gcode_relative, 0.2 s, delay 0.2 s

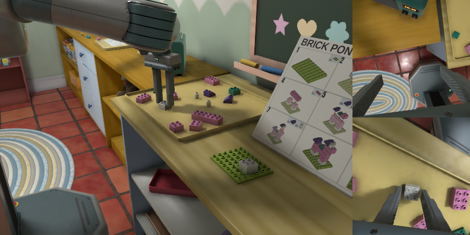R 517 -230 31, 0 0 -100, -37 93 0, 43. L 489 184 317, 0 0 -100, 0 -100 0, 128. Base. Camera 133 -1222 442, 36 84 -41, 91 -41 -5

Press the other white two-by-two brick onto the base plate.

T1 G91 G1 X0.0 Y-0.2 Z-0.4
